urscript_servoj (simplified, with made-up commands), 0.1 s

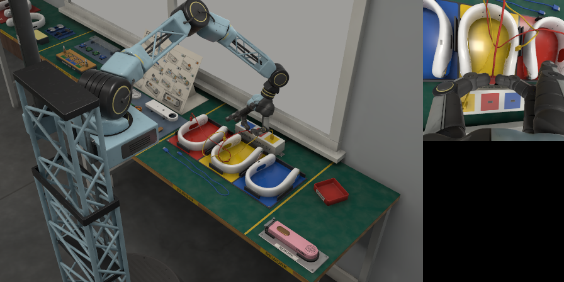R joints -19 79 -41 74 -130 -73 53, 732 -22 105, -41 13 -90, -3 99 15, 8, tips 0 -18 158, 30 105 172, 0 13 160, -30 95 176. Torso joints 698. Base. Camera -637 -1230 1489, 54 57 -62, 73 -68 0
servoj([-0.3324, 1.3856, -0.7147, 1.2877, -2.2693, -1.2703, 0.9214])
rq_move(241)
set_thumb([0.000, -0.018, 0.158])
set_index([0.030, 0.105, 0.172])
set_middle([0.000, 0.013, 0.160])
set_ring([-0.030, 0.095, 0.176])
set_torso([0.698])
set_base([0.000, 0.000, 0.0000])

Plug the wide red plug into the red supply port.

servoj([-0.3284, 1.3986, -0.7069, 1.2852, -2.2557, -1.2488, 0.9117])
rq_move(255)
set_thumb([0.000, -0.010, 0.153])
set_index([0.030, 0.109, 0.169])
set_middle([0.000, 0.000, 0.153])
set_base([0.000, 0.000, -0.0001])
